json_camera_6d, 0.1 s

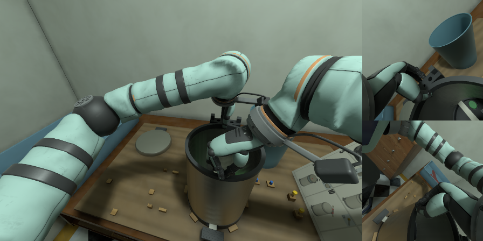R 82 106 282, 5 82 57, -96 -11 25, 0, tips 11 34 103, 18 40 105, 3 40 105. L 139 5 447, 5 83 56, -29 55 -78, 25, tips 12 -20 104, 19 -58 105, 4 -58 105. Base. Camera 1334, -5 -83 -56
{"right": {"position": [0.082, 0.106, 0.282], "rotation": [-0.268, 0.558, -0.786, -0.962, -0.111, 0.249], "gripper": 0.000, "thumb": [0.011, 0.034, 0.103], "index": [0.018, 0.040, 0.105], "middle": [0.003, 0.040, 0.105]}, "left": {"position": [0.139, 0.005, 0.447], "rotation": [0.955, 0.124, -0.271, -0.293, 0.547, -0.784], "gripper": 0.025, "thumb": [0.012, -0.020, 0.104], "index": [0.019, -0.058, 0.105], "middle": [0.004, -0.058, 0.105]}, "base": [0.000, 0.000, 0.000]}

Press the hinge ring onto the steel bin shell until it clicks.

{"right": {"position": [0.083, 0.114, 0.288], "rotation": [-0.267, 0.556, -0.787, -0.962, -0.109, 0.250], "gripper": 0.000, "thumb": [0.016, 0.066, 0.085], "index": [0.016, 0.021, 0.093], "middle": [0.004, 0.030, 0.099]}, "left": {"position": [0.140, 0.013, 0.452], "rotation": [0.954, 0.127, -0.273, -0.297, 0.540, -0.788], "gripper": 0.010, "thumb": [0.018, -0.063, 0.081], "index": [0.016, -0.028, 0.092], "middle": [0.004, -0.040, 0.098]}, "base": [0.000, 0.000, 0.000]}
